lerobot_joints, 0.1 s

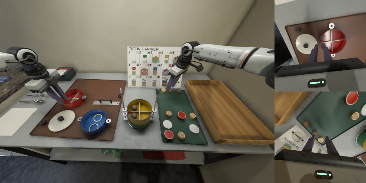R joints 97 30 -108 61 -76 74 -10, 616 -227 83, 8 8 -99, -64 77 1, 46. L joints 104 63 -111 82 -82 83 -76, 495 435 93, 0 0 -100, 100 -7 0, 22. Torso joints 381. Base. Head 0 45. Camera 151 0 502, 71 0 -71, 0 -100 0
{"right_j1.pos": 97.5, "right_j2.pos": 29.7, "right_j3.pos": -108.2, "right_j4.pos": 61.5, "right_j5.pos": -75.6, "right_j6.pos": 74.2, "right_j7.pos": -10.4, "right_grip.pos": 36, "left_j1.pos": 104.1, "left_j2.pos": 62.7, "left_j3.pos": -110.9, "left_j4.pos": 82.1, "left_j5.pos": -82.3, "left_j6.pos": 82.7, "left_j7.pos": -76.0, "left_grip.pos": 17, "t1.pos": 380.6, "forward.pos": 0.0, "left.pos": 0.0, "turn_left.pos": 0.0, "pan.pos": -0.1, "tilt.pos": 45.0}

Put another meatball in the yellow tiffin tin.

{"right_j1.pos": 95.4, "right_j2.pos": 28.0, "right_j3.pos": -107.6, "right_j4.pos": 54.5, "right_j5.pos": -75.2, "right_j6.pos": 73.8, "right_j7.pos": -14.9, "right_grip.pos": 36, "left_j1.pos": 104.1, "left_j2.pos": 62.7, "left_j3.pos": -110.9, "left_j4.pos": 82.1, "left_j5.pos": -82.2, "left_j6.pos": 82.8, "left_j7.pos": -76.0, "left_grip.pos": 17, "t1.pos": 380.7, "forward.pos": 0.0, "left.pos": 0.0, "turn_left.pos": 0.0, "pan.pos": -0.1, "tilt.pos": 45.0}
